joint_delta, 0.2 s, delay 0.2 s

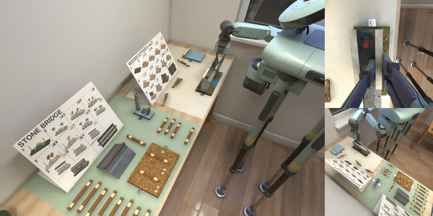R joints 91 104 -68 131 -65 97 117, 527 -125 121, 0 0 -100, -96 -28 0, 12. Torso joints 590. Base. Camera 8 957 887, 48 -50 -72, -72 -69 0

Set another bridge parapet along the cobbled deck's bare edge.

R500499499501499499500514 B500500500
